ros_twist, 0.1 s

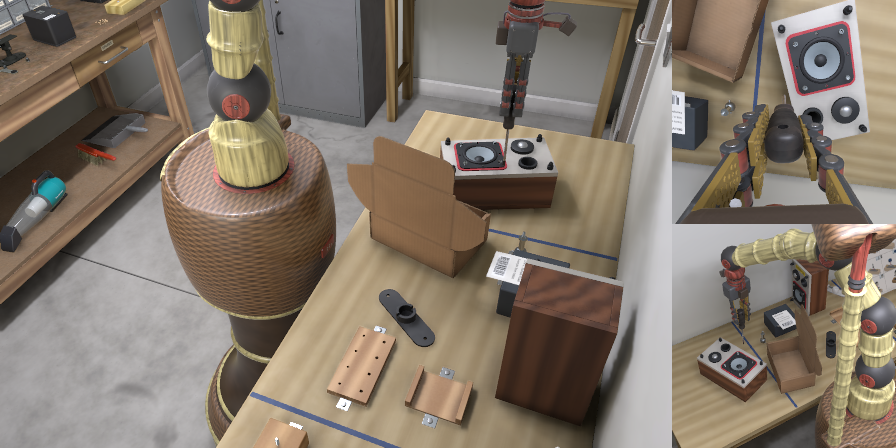R 538 235 293, 0 -2 -100, -18 98 -2, 29. Base. Camera 692 -876 935, -35 66 -66, 91 41 -7

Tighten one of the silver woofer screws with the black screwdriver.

twist: {linear: {x: -0.054, y: 0.101, z: 0.006}, angular: {x: 0.01, y: 0.01, z: 0.13}}
gripper: {position: 0.021}
cmd_vel: {linear: {x: 0.000, y: 0.000}, angular: {z: 0.00}}
